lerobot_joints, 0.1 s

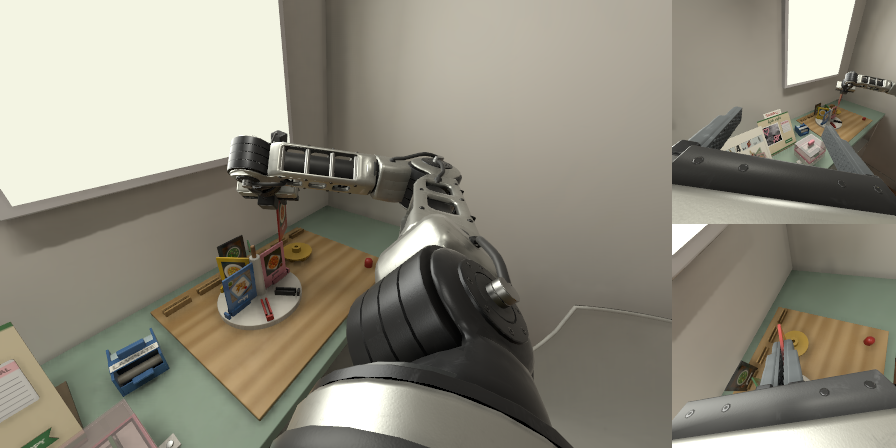R joints 126 92 -116 117 -138 101 90, 378 -567 237, 24 -73 -64, -96 -29 -3, 3. L joints 19 58 46 135 -63 74 -11, 304 240 439, 60 -79 -11, -79 -57 -22, 110. Torso joints 331. Base. Head -70 28. Camera 71 -86 472, 29 -83 -47, -94 -33 0
{"right_j1.pos": 126.3, "right_j2.pos": 91.7, "right_j3.pos": -116.5, "right_j4.pos": 116.8, "right_j5.pos": -137.7, "right_j6.pos": 101.4, "right_j7.pos": 89.7, "right_grip.pos": 3, "left_j1.pos": 19.3, "left_j2.pos": 58.0, "left_j3.pos": 45.6, "left_j4.pos": 134.8, "left_j5.pos": -62.6, "left_j6.pos": 73.6, "left_j7.pos": -10.6, "left_grip.pos": 100, "t1.pos": 331.4, "forward.pos": 0.0, "left.pos": 0.0, "turn_left.pos": 0.0, "pan.pos": -70.4, "tilt.pos": 28.3}

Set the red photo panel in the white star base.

{"right_j1.pos": 124.6, "right_j2.pos": 92.5, "right_j3.pos": -115.0, "right_j4.pos": 127.2, "right_j5.pos": -136.0, "right_j6.pos": 103.8, "right_j7.pos": 91.8, "right_grip.pos": 0, "left_j1.pos": 19.3, "left_j2.pos": 57.9, "left_j3.pos": 45.6, "left_j4.pos": 134.9, "left_j5.pos": -62.7, "left_j6.pos": 73.7, "left_j7.pos": -10.6, "left_grip.pos": 100, "t1.pos": 331.4, "forward.pos": 0.0, "left.pos": 0.0, "turn_left.pos": 0.0, "pan.pos": -70.3, "tilt.pos": 28.3}
